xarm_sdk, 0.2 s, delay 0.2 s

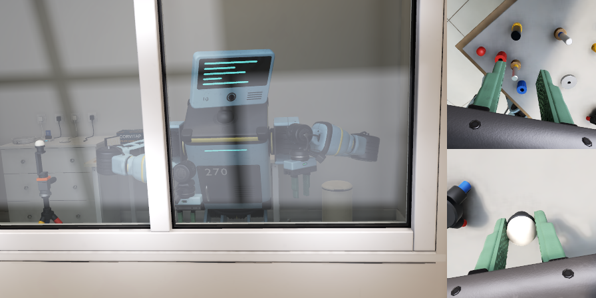R 449 -118 73, 0 -1 -100, 0 -100 1, 30. L 432 286 192, 1 1 -100, 64 -77 0, 37. Base. Camera 2051 221 643, -98 -12 -17, -11 99 -4
right.set_servo_cartesian([449.5, -118.0, 72.9, 179.7, 0.1, 0.0])
right.set_gripper_position(233)
left.set_servo_cartesian([432.0, 285.6, 191.6, -179.9, -1.0, 39.5])
left.set_gripper_position(283)
base.move(0.0, 0.0, 0.0)

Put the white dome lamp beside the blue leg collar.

right.set_servo_cartesian([409.4, -28.4, 72.9, 179.9, 0.1, 0.0])
right.set_gripper_position(0)
left.set_servo_cartesian([431.8, 285.5, 191.5, -179.9, -1.0, 39.5])
